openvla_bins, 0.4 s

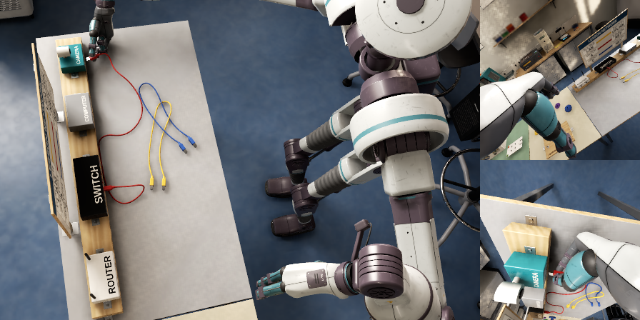R -514 -373 1873, -17 94 -30, 6 32 95, 0, tips 24 44 153, 25 71 155, 9 56 78. L 119 277 1190, -13 36 93, 98 -8 16, 119, tips 21 14 152, 30 -130 154, 6 -130 154. Base. Camera 1711, 12 -36 -92

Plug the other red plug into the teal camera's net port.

137 126 130 128 128 128 0 127 125 129 128 131 130 128 128 128 128 128 128 128 128 128 255 128 128 128 128 128 128 128 128 128 128 128 128
